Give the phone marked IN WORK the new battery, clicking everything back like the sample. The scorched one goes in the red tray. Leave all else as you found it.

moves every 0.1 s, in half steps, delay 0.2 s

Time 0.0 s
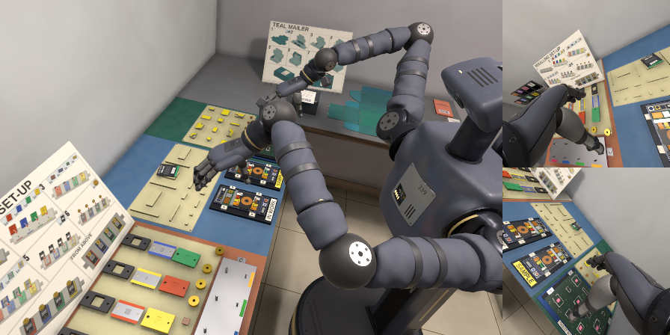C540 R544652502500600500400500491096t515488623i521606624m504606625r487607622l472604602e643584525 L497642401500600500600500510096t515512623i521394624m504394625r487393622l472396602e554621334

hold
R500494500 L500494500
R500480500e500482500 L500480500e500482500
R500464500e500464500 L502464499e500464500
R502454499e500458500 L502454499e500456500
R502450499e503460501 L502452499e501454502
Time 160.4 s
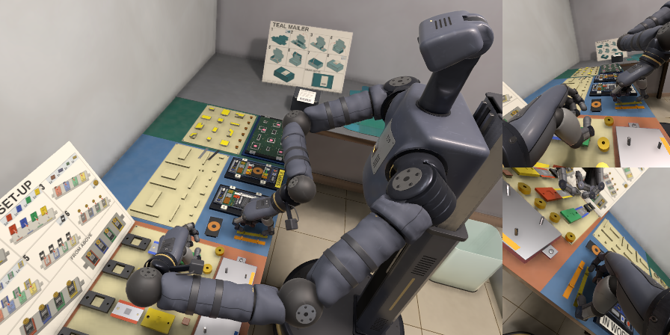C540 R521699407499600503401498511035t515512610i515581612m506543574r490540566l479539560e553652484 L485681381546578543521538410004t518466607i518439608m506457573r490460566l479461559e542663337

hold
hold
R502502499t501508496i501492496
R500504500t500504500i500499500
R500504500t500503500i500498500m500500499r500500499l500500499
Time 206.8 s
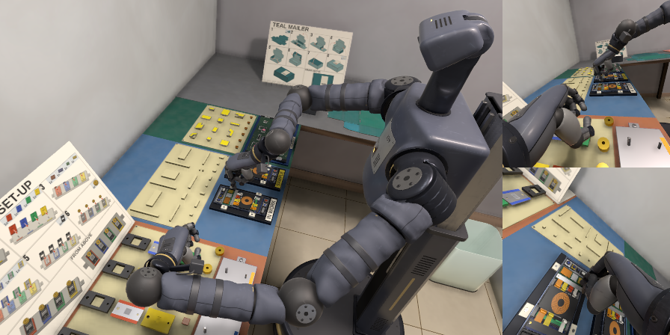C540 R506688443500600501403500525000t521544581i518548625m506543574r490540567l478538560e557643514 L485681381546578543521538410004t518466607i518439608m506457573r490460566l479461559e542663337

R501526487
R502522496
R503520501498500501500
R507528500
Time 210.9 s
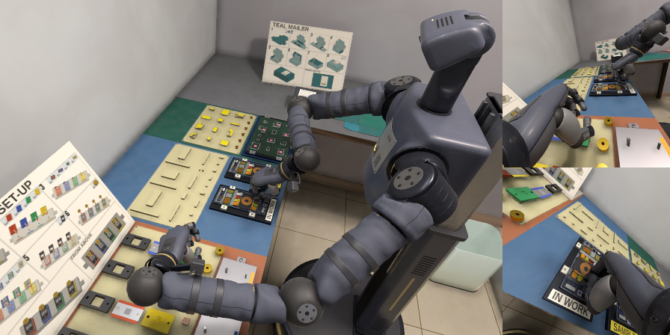C540 R526693435496600499403497525000t521544580i517548624m506543574r490540567l477538560e558651510 L485681381546578543521538410004t518466607i518439608m506457573r490460566l479461559e542663337

R509532499i500499500
R507516500i500501500
R504492499i500502501e492488498
R501470502i500499500
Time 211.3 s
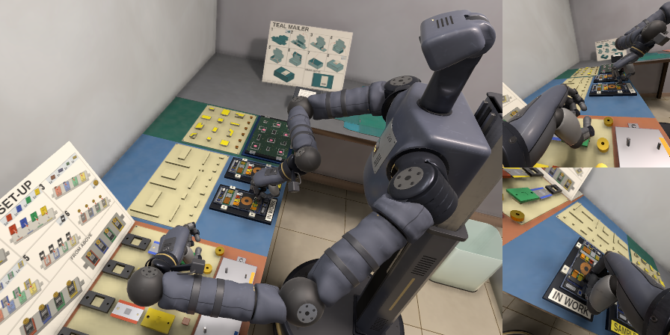C540 R527692435497600499403498525000t521544580i517549625m506543574r490540567l477538560e558651510 L485681381546578543521538410004t518466607i518439608m506457573r490460566l479461559e542663337

R498458501
R498464501
R500482500
hold
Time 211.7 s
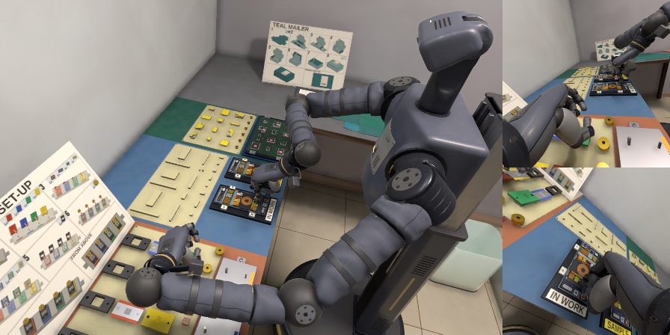C540 R527686435499600500403499525000t521544580i517547624m506543574r490540567l477538560e556647509 L485681381546578543521538410004t518466607i518439608m506457573r490460566l479461559e542663337

hold
hold
R500488500e494484502 L506486498t500505500i500496500e503492486
R501474504e489468505 L511466498t499513501i498488500e507486474
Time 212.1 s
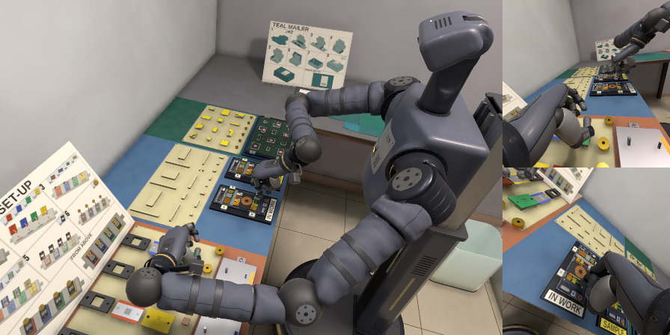C540 R527685435500600500403500525000t521544580i517547624m506543574r490540567l477538560e556647509 L485681381546578543521538410004t518466607i518439608m506457573r490460566l479461559e542663337

R501460519e487446521 L516444499t498518504i497480505e508486473
R501452538e492426539 L521432498t497518511i497477516m500500501e508488476
R503452558e504414560 L519440499t499521516i499475516e507484474
R504458574e523434574 L513458501t499528511i500477508e503482476
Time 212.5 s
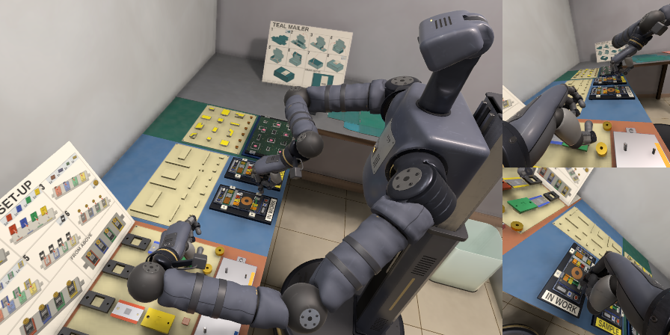C540 R526678438499600500403499525000t521544580i517547624m506543574r490540567l477538560e554635514 L487672380546578543521538410026t516481610i515423612m506457574r490460566l479461559e544660331

R504462582e539460580 L507478500t501522505e502488484
R502464583 Lt500511500i500494499
R502468575 Lt500503499
R502472564
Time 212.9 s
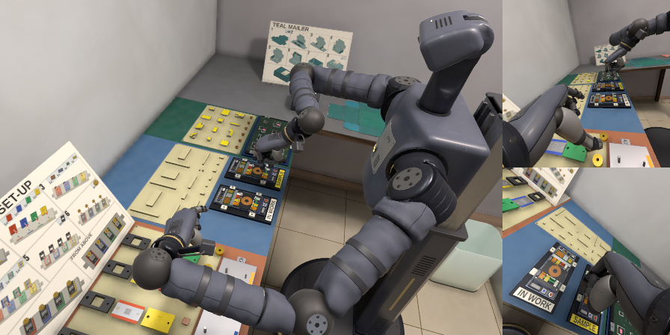C540 R527669454499600500403499525000t521544580i517547624m506543574r490540567l477538560e562625531 L490664380546578543521538410070t515511623i515395624m506457574r490460566l479461559e544658327

R502478547
R501486531 Lt500501500
R500494514
hold
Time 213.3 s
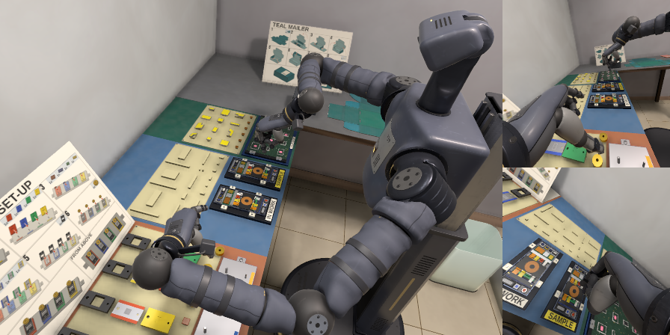C540 R528663467499600500403500525000t521544580i517547624m506543574r490540567l477538560e570622540 L490664380546578543521538410071t515512623i515395624m506457574r490460566l479461559e544658327

R500500500
hold
hold
hold
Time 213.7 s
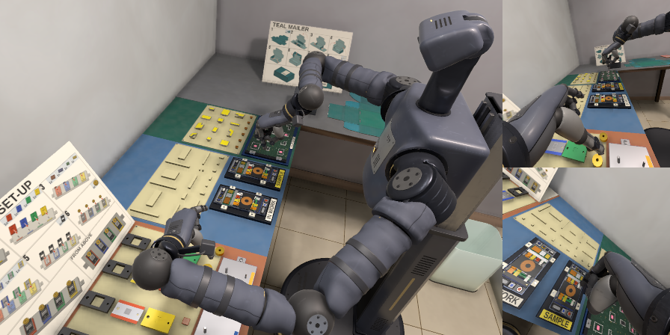C540 R528663468500600500403500525000t521544580i517547624m506543574r490540567l477538560e570622541 L490665380546578543521538410071t515512623i515395624m506457574r490460566l479461559e544658327

hold
hold
hold
hold
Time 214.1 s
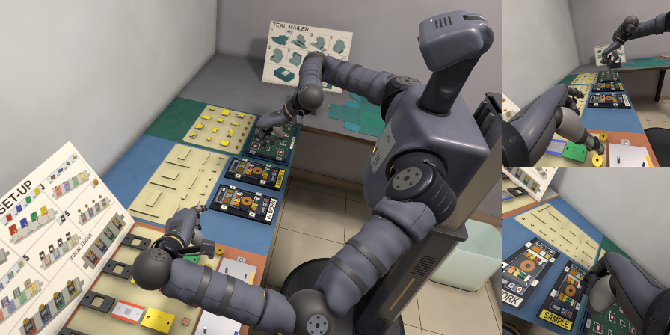C540 R528663468500600500403500525000t521544580i517547624m506543574r490540567l477538560e570622541 L490665380546578543521538410071t515512623i515395624m506457574r490460566l479461559e544658327

hold
hold
hold
hold
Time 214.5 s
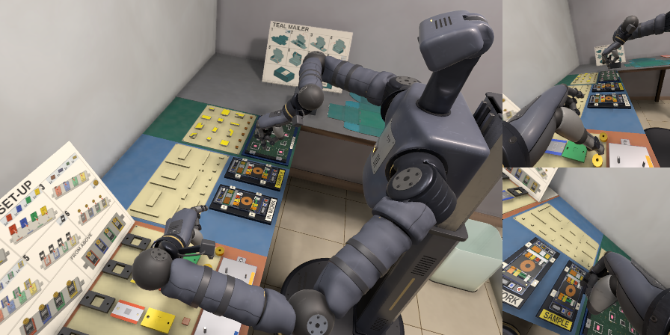C540 R528663468500600500403500525000t521544580i517547624m506543574r490540567l477538560e570622541 L490665380546578543521538410071t515512623i515395624m506457574r490460566l479461559e544658327

done
